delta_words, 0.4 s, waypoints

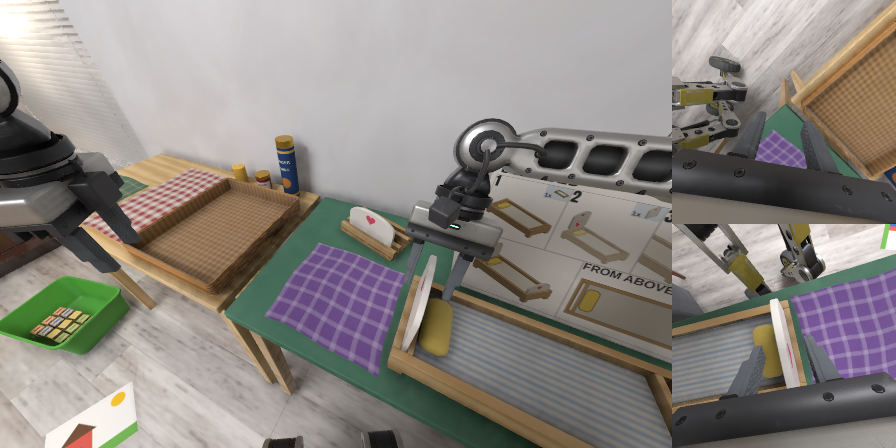R 147 306 208, -18 92 -34, -88 0 47, 50. L -312 238 218, 0 100 0, -14 0 99, 45. Base. Camera 479, 0 66 75, 100 0 0

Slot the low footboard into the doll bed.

R left 8 up 46 away 35 tipaway 2 cw 13 tipright 2 B500500500
